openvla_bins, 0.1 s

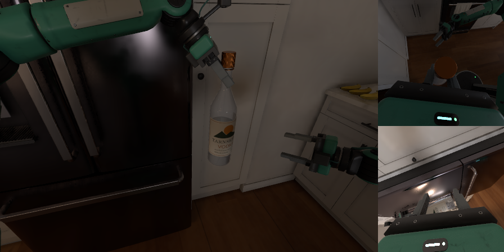R 325 65 576, -78 -20 60, 1 95 33, 62. L 99 -118 444, 64 68 35, -9 53 -84, 28. Base. Head 17 32. Camera 1344, 0 -85 -53

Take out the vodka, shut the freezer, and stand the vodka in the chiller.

131 124 124 128 128 128 144 128 128 128 128 128 128 0 128 128 128 128 128
